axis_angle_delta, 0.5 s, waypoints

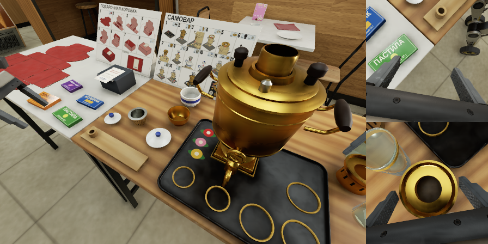R 313 -482 72, -25 44 -86, 87 49 0, 110. L 487 468 101, 0 -49 -87, -100 -1 0, 92. Base. Head 0 46. Camera 120 0 440, 69 0 -72, 0 -100 0

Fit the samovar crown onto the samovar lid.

right position: -0.1 0.2 0.0; rotation: -0.68 0.05 -0.73 0.4; gripper: 8.9
left position: 0.0 0.0 0.0
base: 0.0 0.0 0.0
